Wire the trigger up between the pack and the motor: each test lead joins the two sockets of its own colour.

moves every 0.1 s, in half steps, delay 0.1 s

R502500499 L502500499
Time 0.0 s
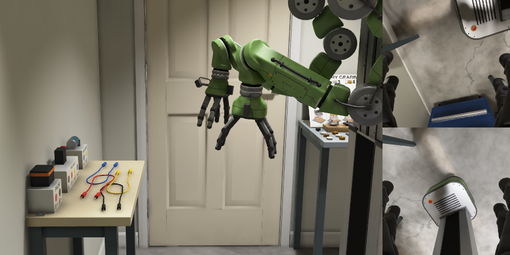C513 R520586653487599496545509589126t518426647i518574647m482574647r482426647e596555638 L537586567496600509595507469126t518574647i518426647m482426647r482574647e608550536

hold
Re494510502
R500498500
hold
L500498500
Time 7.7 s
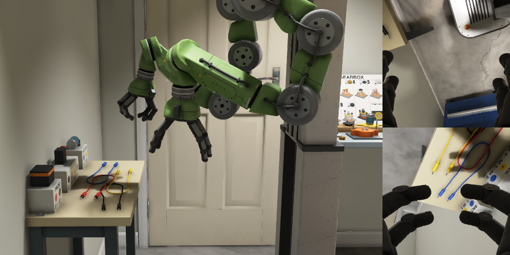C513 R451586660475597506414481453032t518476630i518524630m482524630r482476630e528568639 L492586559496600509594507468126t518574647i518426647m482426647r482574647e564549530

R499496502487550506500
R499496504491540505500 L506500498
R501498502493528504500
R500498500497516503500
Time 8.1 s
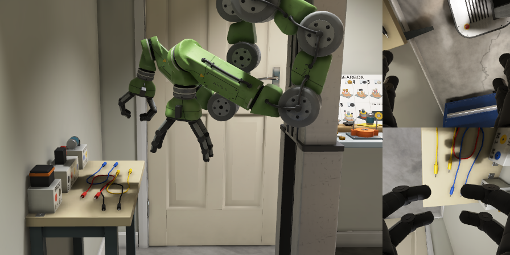C513 R450585661474596507404475489032t518476630i518524630m482524630r482476630e527569640 L493586559496600509594507468126t518574647i518426647m482426647r482574647e565549530

hold
hold
hold
R502508499 L502506499
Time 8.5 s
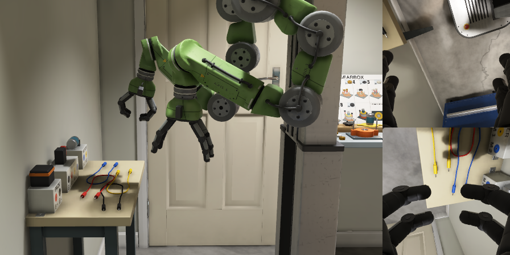C513 R450585661473596508404473496032t518476630i518524630m482524630r482476630e527569640 L494586559496600509594507468126t518574647i518426647m482426647r482574647e565549530

R502520499e502518499 L502520499e500520500
R502532499e498534501 L502534499e498538501
R502546499e498546501 L502546499e500548500
R500554500e502548499 L500554500e500550500
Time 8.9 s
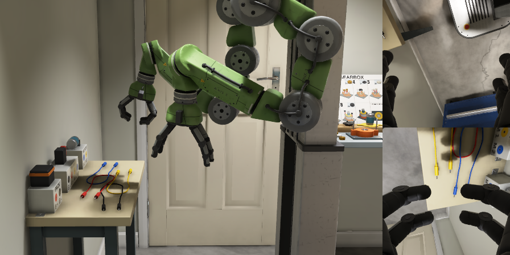C513 R450590661473596508404474496032t518476630i518524630m482524630r482476630e528573640 L494590559496600509594507468126t518574647i518426647m482426647r482574647e565554530

R500554500e504548499 L500554500e500550500
R502550499e502546499 L502550499e500548500
R502546499e500546500 L502546499e500548500
R502546499e498546501 L502546499e500546500
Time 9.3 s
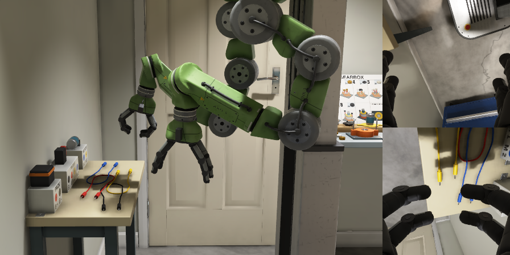C513 R450600661473596508404474496032t518476630i518524630m482524630r482476630e528584639 L494601559496600509594507468126t518574647i518426647m482426647r482574647e565565530

R500544500e498546501 L502544499e500544500
R500542500e498544501 L502544499e500544500
R502542499e500544500 L500542500e498544501
R502540499e498544501 L500540500e498542501
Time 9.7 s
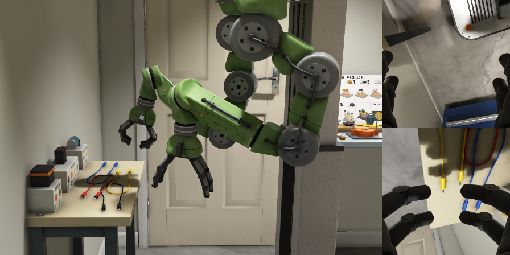C513 R450611661473596508404473496032t518476630i518524630m482524630r482476630e528594639 L494612559496600509594507468126t518574647i518426647m482426647r482574647e565574530

R502532499e494540502 L502532499e498538501
R500518500e494526502 L502518499e498524501
hold
R502500499
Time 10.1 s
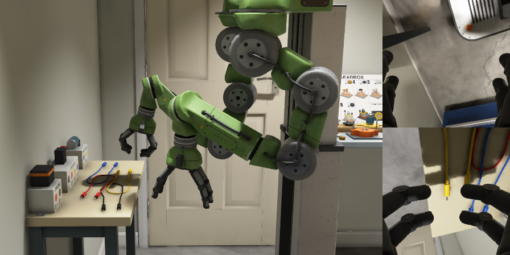C513 R450618661473596508404474496032t518476630i518524630m482524630r482476630e528602640 L494619559496600509594507468126t518574647i518426647m482426647r482574647e565582530

hold
hold
hold
R491520505497500490500t500505500i500495500m500495500r500505500
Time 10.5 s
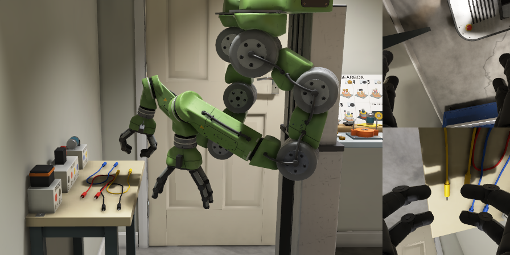C513 R450618661473596508404473496032t518476630i518524630m482524630r482476630e528602640 L494619559496600509594507468126t518574647i518426647m482426647r482574647e565582530

R481540508494500481500
R478554509493502477500t500503499i500497499m500497499r500503499
R478560509493502475500t500508496i500488494m500488494r500512494
R481558508493502475500t500499500i500498500m500498500r500502500
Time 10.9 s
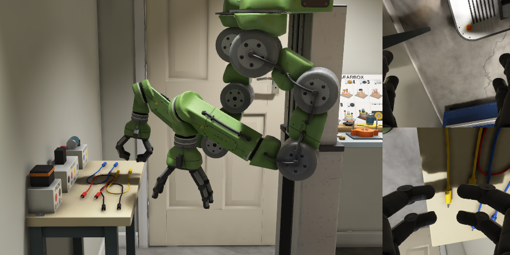C513 R447625662485599505401485497023t518481630i518520630m482520630r482480630e522601641 L494619559496600509594507468126t518574647i518426647m482426647r482574647e565582530

R487550504494502479500t500504498i500490496m500490496r500510496
R494536502497500488500t500497502i500505503m500505503r500495503
R500522500497500497500t500498502
R502514499
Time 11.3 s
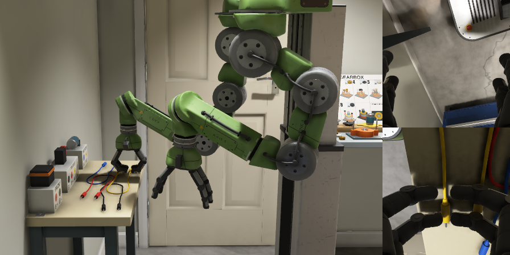C513 R444636663500600500400500499013t518484628i518512627m482512627r482488627e514600643 L494619559496600509594507468126t518574647i518426647m482426647r482574647e565582530

R504512499
Rm500504503
Rm500504503
Rm500504503
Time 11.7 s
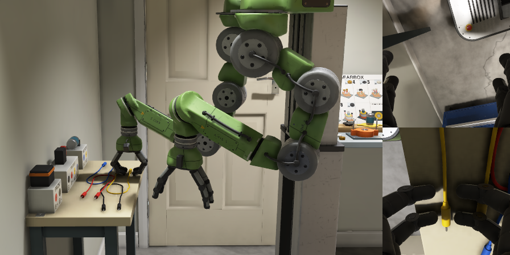C513 R445638664498600500400498499022t518481631i518519630m482517629r482481630e515600643 L494619558496600509594507468126t518574647i518426647m482426647r482574647e565582530

Rm500504503
Rt500504500i500498500m500500502r500502500
R502506499t500505500i500496500m500497501r500505500
R502502499t500505500i500495500
